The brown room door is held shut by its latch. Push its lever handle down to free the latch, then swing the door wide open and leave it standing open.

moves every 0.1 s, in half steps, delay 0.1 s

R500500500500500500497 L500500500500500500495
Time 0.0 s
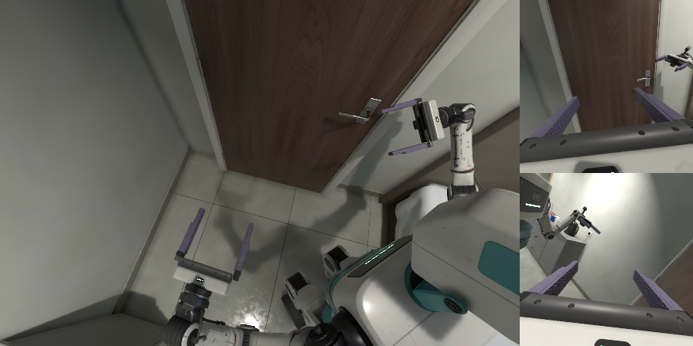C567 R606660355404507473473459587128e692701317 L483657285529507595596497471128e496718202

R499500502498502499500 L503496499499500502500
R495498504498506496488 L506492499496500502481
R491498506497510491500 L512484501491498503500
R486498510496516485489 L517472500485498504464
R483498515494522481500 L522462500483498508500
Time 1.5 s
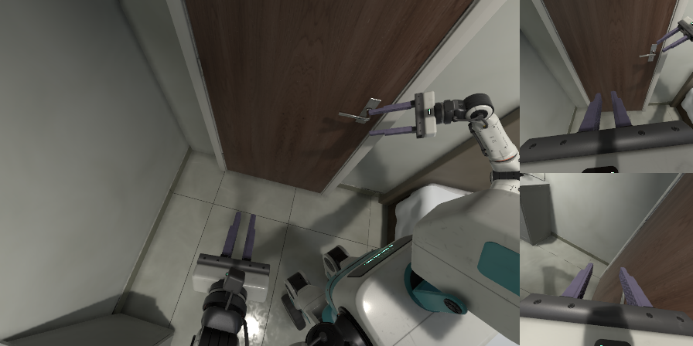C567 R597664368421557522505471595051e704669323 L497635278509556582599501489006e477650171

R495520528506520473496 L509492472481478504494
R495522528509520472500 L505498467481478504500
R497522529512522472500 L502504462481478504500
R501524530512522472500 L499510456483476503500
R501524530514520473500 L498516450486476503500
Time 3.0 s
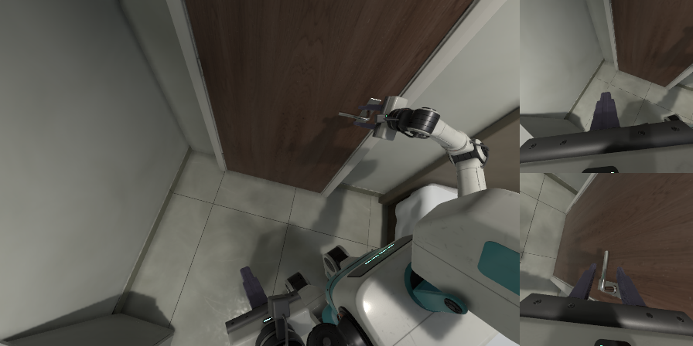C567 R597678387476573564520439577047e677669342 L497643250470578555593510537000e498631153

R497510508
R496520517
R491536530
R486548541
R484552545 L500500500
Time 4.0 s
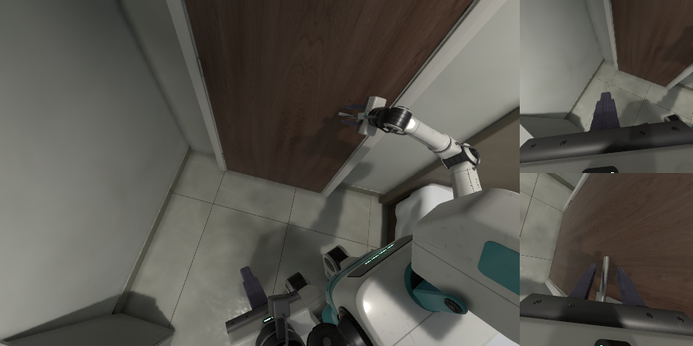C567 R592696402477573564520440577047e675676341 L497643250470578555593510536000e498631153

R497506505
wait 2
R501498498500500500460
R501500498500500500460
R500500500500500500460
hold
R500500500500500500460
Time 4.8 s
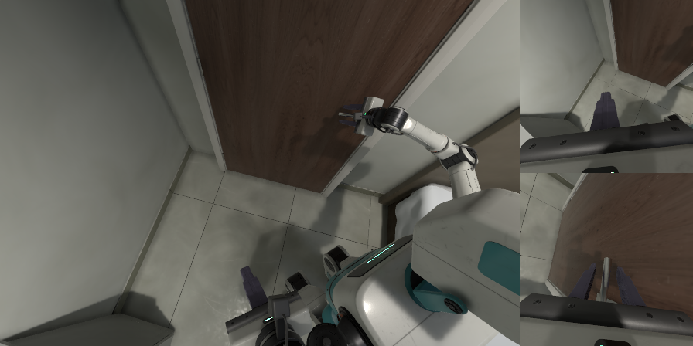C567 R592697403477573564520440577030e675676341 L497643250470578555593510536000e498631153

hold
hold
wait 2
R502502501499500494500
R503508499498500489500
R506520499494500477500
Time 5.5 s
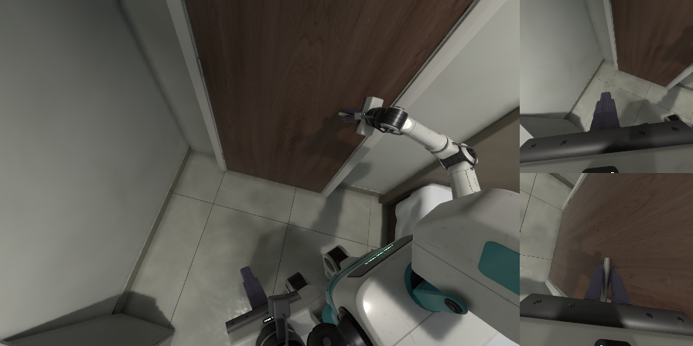C567 R592697403479574564520439577016e674676342 L497643250470578555593510536000e498631153

R509530497489498466500
R512536496487496459500
R515538496485496458500
R518538495485498455500e453474516
R521536495485498455500e455462515
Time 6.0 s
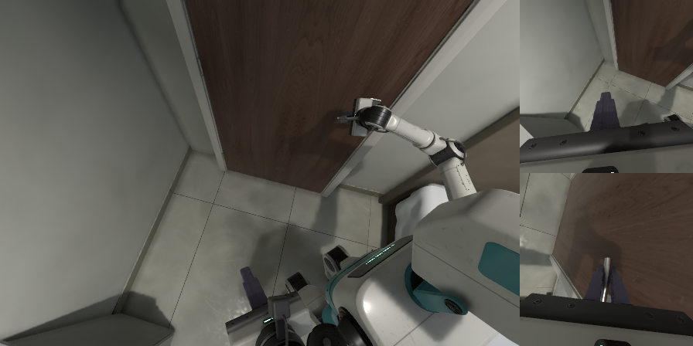C567 R595704402506581558499442581016e662672346 L497643250470578555593510537000e498631153

R523536494483498457500e459456513
R525534493482498456500e459456511
R526532491482498459500e456466508
R522528486483498464500e462470506
R513524470486502474500e469476503
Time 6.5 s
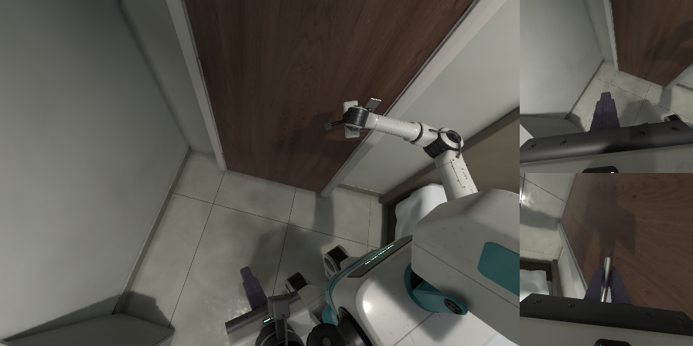C567 R600709400531580552484451586016e653662348 L497643250470578555593510537000e498631153

R502518455490504483500e472476502
R489514442491508492500e474474502
R483512437491508499500e481474499
R476506443493506510500e493476500
R472500452499504519500e506474499
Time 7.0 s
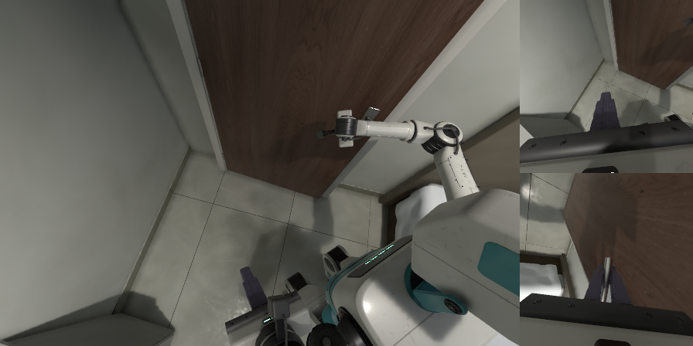C567 R595708388533580550493450586016e647655349 L497643250470578555593510536000e497631153

R469494460504504527500e518468498
R467492463504502529500e524466497
R467488463506502531500e524474497
R466488462507500532500
R466486462509500533500
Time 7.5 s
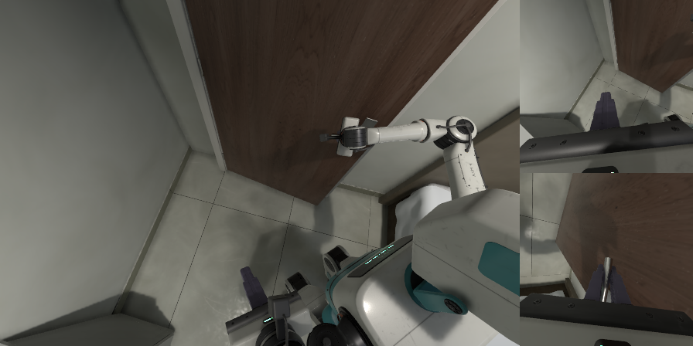C567 R585703379513581557516441579016e652648348 L497643250470578555593510536000e498631153

R466484465510500531500
R468484466511500530500
R471484468511498530500
R476490474509496523500
R485496483505496513528
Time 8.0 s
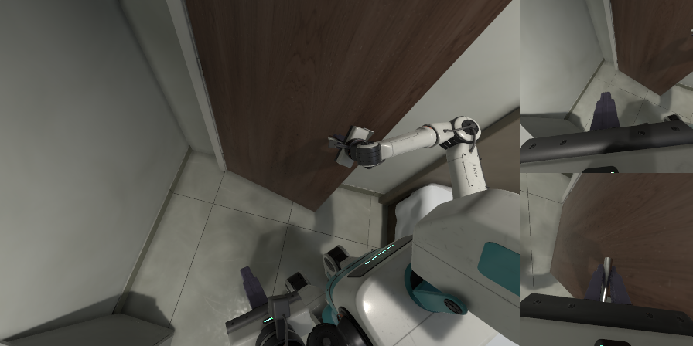C567 R578697370493574567537440571016e654649348 L497643250470578555593510536000e498631153

R491496492
hold
hold
hold
hold
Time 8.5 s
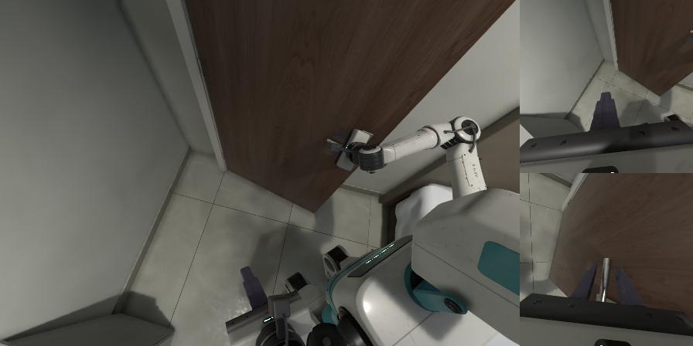C567 R577696370491574567537440571044e654649348 L497643250470578555593510536000e498631153

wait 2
R501492491
R502482482
R507468468e501476498
R517454458498500503497e511450491
R536446452494498508500e544436482
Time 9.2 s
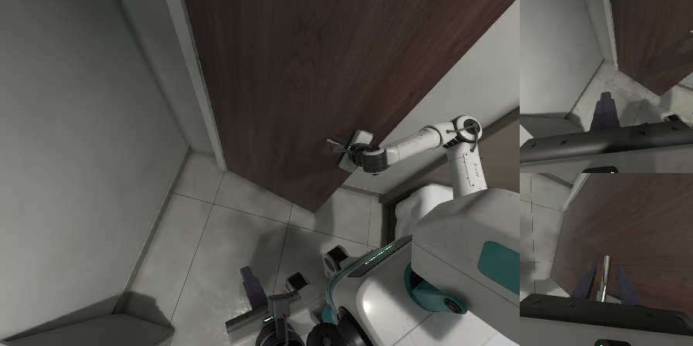C567 R579690363490574567538440571044e655643347 L497643251470578555593510536000e498631153

R554444452490496510500e572452477
R573448458487496513500e601480473
R584452466484496513500
R595456475484494516500
R598460485484494516465
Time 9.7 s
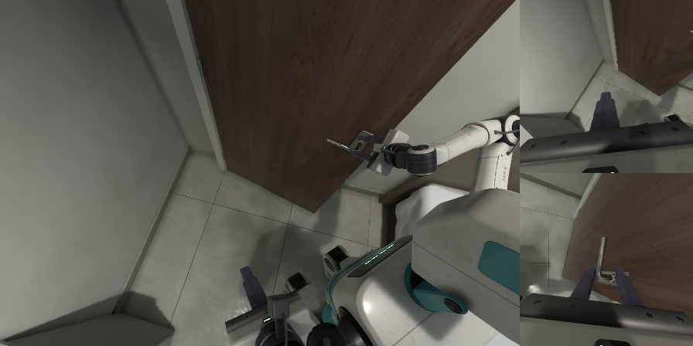C567 R599676353477579558541454579041e684639337 L497643250470578555593510536000e497631153

R599464497487496515500
R597468511489496516480
R592470529489496519500
R582470547490496522500
R558474567490496525500
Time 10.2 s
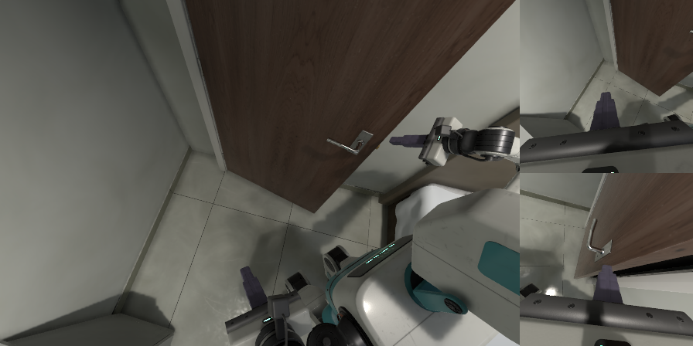C567 R622668356462579548544469585000e713653313 L497643250470578555593510536000e497631153

R535476580492494526500
R503482580491490528500
R475486572491488528500
R450492551491486523500
R437496525492486519500
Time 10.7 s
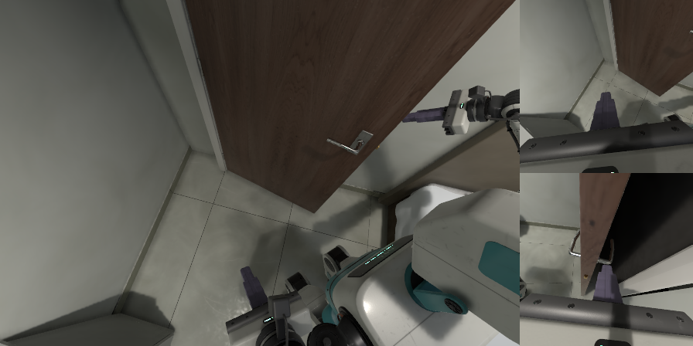C567 R624662376439571536541489590000e714655312 L497643250470578555593510536000e497631153

R435500499493488514500
R439500480493488510500
R445500460494490505500
R441502438493490503500
R436502420494490498500
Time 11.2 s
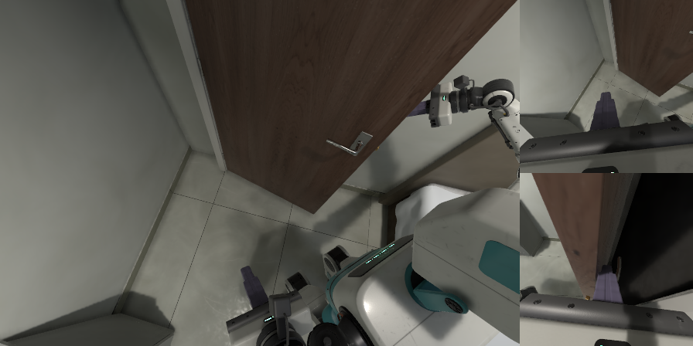C567 R609662372429566524531499595000e710653318 L497643251470578555593510536000e498631153

R433502410494490498500
R431502406492490497500e481484521
R431502406493490495500e474474528
R429502410495490497500
R426502413496490495500
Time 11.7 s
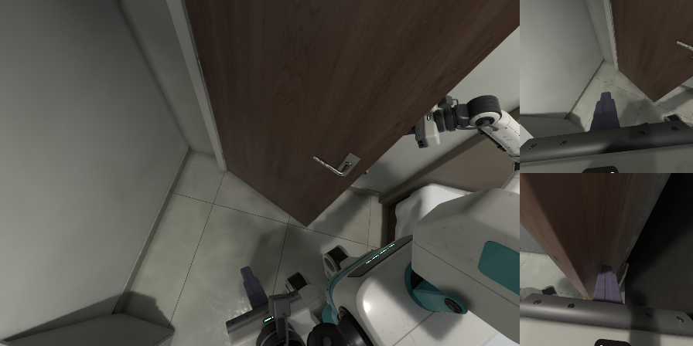C567 R591663348429569514523504597000e703648325 L497643250470578555593510537000e498631153

R425502415495490494500
R424502416495490497500
R419502420495492497500
R417500423495492497500e414452540
R414502427496490499500e411452531
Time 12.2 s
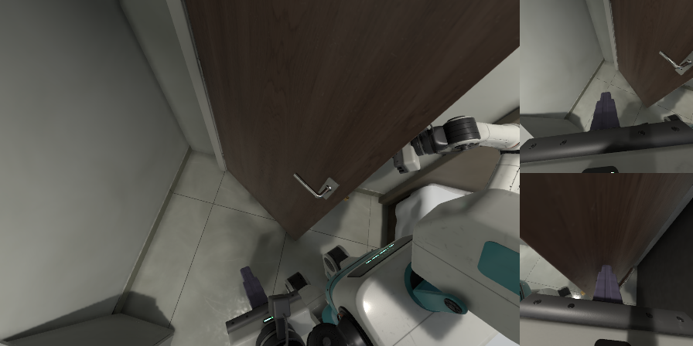C567 R570663326432573505515507599000e683637337 L497643250470578555593510537000e498631153

R413502428496490499500
R411502432496490499500
R407500434494490501500
R405500437494490501500
R404500442494490501500e396476499
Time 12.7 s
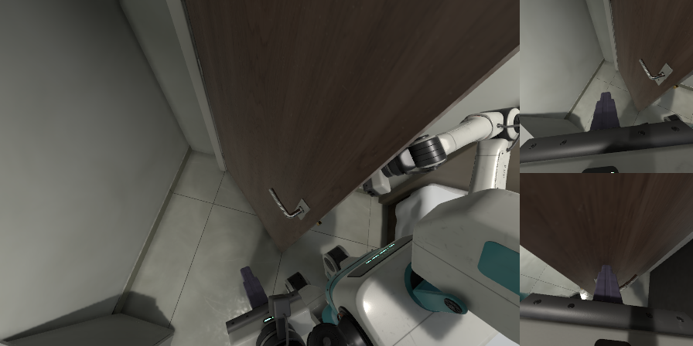C567 R543663305433574495506512599000e654627342 L497643250470578555593510537000e498631153

R402502445493492503500e399480491
R401500447495492504500
R400500451495492504500
R398500454493494503500
R396500458493494503500
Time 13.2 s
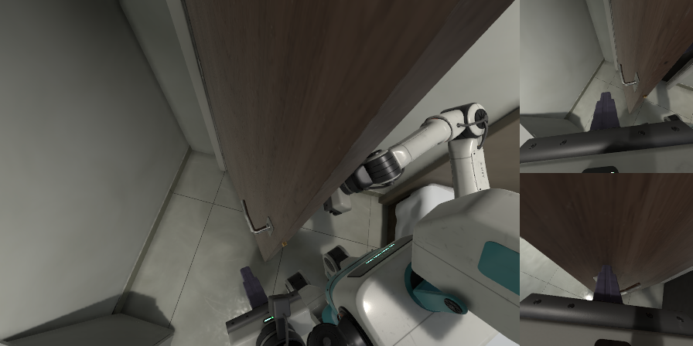C567 R519664292433573487499517599000e626624338 L497643250470578555593510537000e498631153

R396498460494494505500
R397498466495494507500
R402498469495496507500
R412498476495498504500
R426500481495498504500 L498504499503500499500
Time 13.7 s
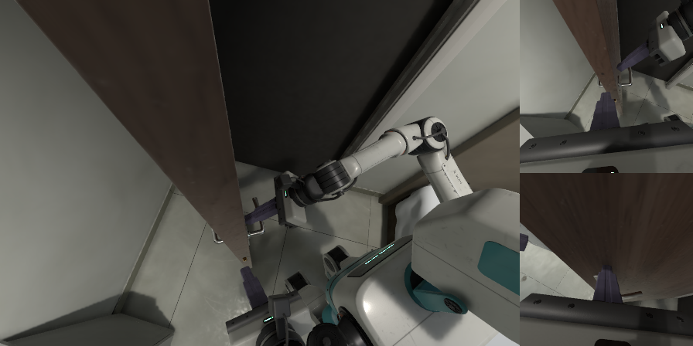C567 R491664282431570480493522597000e602629327 L497643250470578555593510537000e498631153

R459504489496498502500 L491518499506502499500
R492510497498500499510 L486532503509506497500
R521516505499500494507 L483538518511508495500e444586525
R540520508500500493500 L481540531509510497500e478562504
R549520510498502492540 L480538540508510498500e514528480
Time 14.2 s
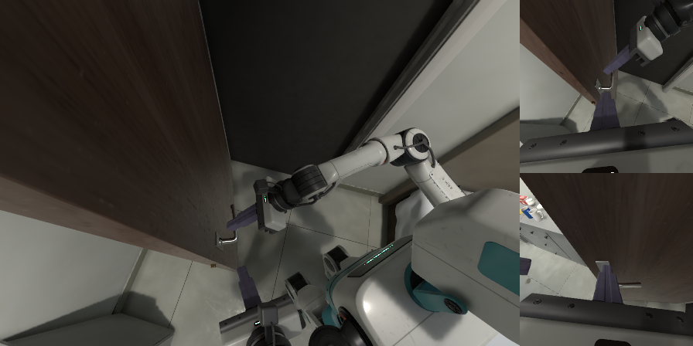C567 R487667280433571477493525597000e601631326 L493650253475575562594505532000e488648156

R549520507498502492540 L473532554507504500500e499506502
R542520507498500492540 L464526567505500503500e465502537
R529516508499500494540 L457518563501496506500
R519510504499500497540 L457508545499492509500
R512506501499500497540 L467502523500492507500
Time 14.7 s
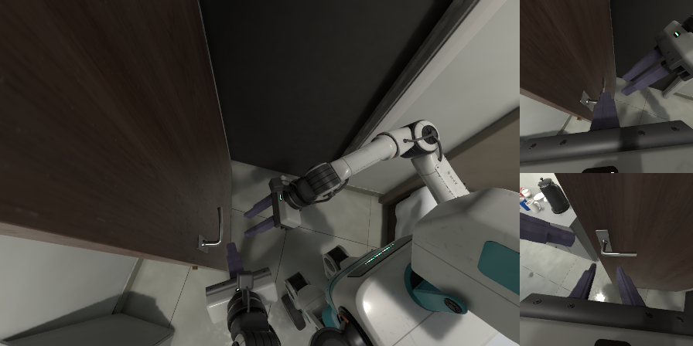C567 R497672282437574477495526597065e607631331 L484657268474572565595506531000e480650166

R506504502499500497540 L478500511499494504500
R503500499500500500533
hold
hold
hold
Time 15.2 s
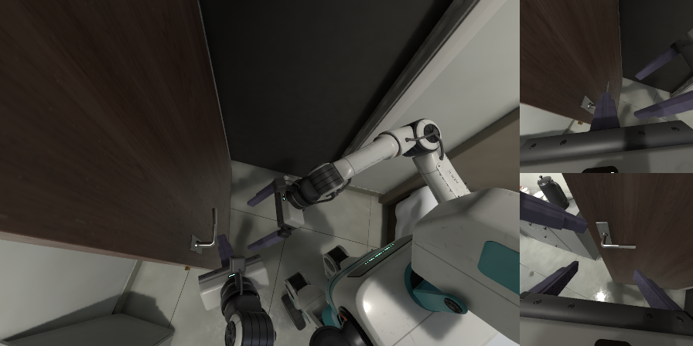C567 R499672282438575477496526596128e607631331 L481657270470571564594509534000e478651169

L486500500
L470500498500498500500
L449502497502494501500
L429502497501494503500
L420502496501494503500
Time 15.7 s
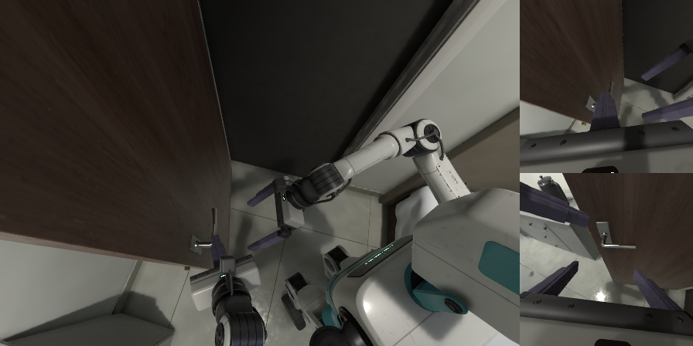C567 R498672282438575477496526596128e607631331 L472657270468571563593509536000e482649164

L423502496502494501500
L427502496501494503500
L432500497501494503500
L426502498501492503500
L415502497501490503500
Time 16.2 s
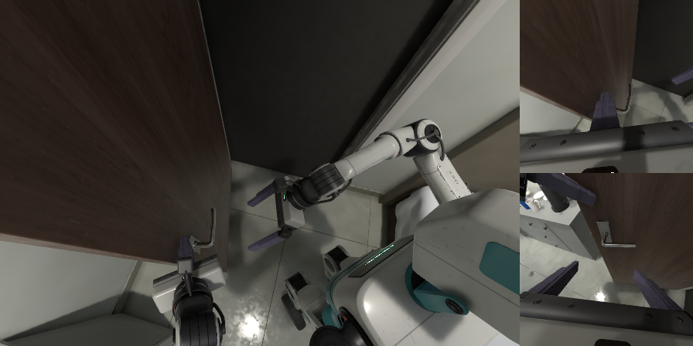C567 R499672282437575477496526596128e607631331 L453657269465570562591510541000e483648163

L416502496501490503500
L419500495501488503500
L419500498499488502500
L418502502498488499500
L418502502497488501500
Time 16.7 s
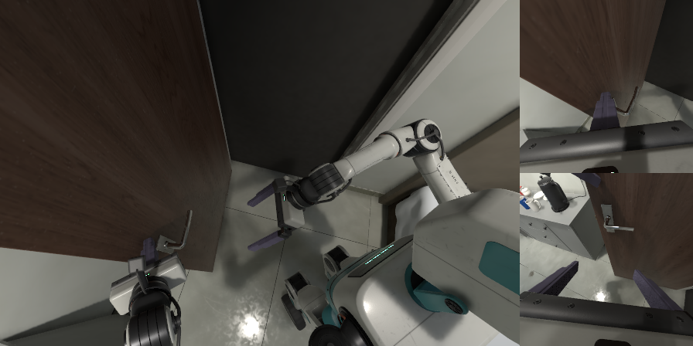C567 R499672282437575477496526596128e607631331 L428658268458570557586511550000e477652170

L424502501499488502500
L433500505499490502500
L438498506499490502500
L444498508499490502500
L451498505497492501500
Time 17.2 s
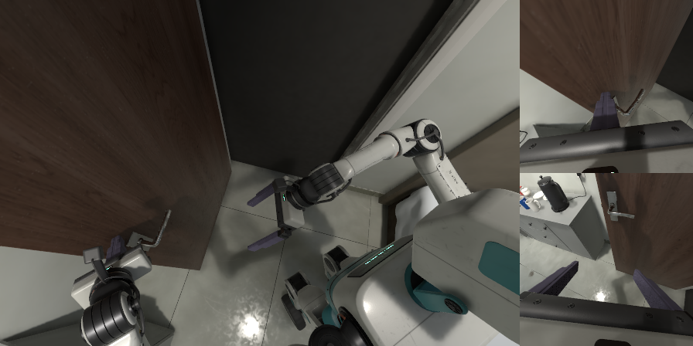C567 R498672282438575477496526596128e607631331 L411658269453571552581512557000e470659185

L459498503496492502500
L466498501498492503521
L482494483497492501500
L499490463496492499540
L517484436494492498540
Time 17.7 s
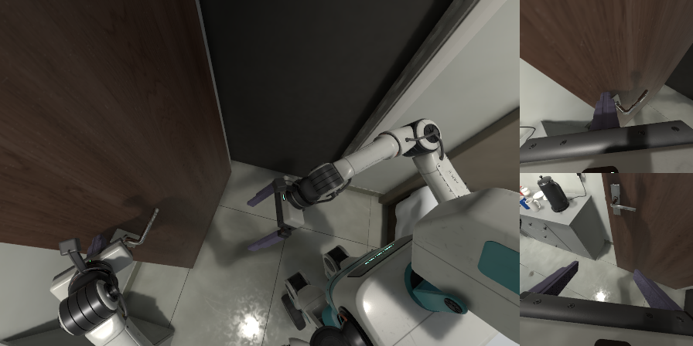C567 R498672282438575477496526596128e607631331 L403657267449572547577513562000e469659190

L529480418492490497540
L534480414492490497540
L534484422492492497540
L525488442494494498540
L517492465495496497540
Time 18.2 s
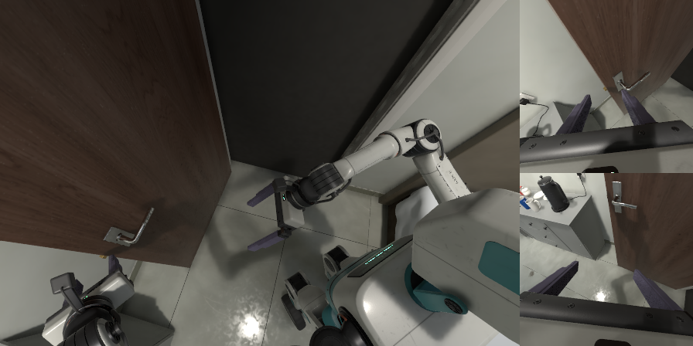C567 R499672282438575477496526596128e607631331 L411652246447576537571517568100e474654175

L507498486497498498528
L501500496
hold
hold
hold
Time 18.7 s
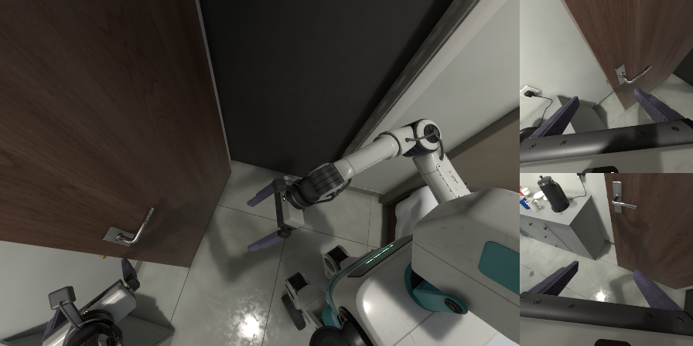C567 R498672282438575477496526596128e607631331 L412652244447577536571517568128e475654175

hold
hold
hold
hold
hold
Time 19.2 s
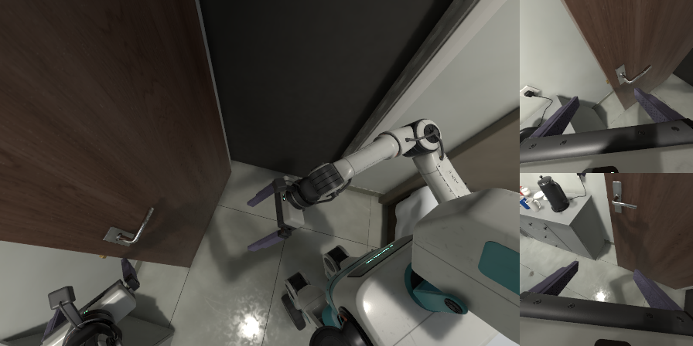C567 R498672282438575477496526596128e607631331 L412652244447577536571517568128e474654175

hold
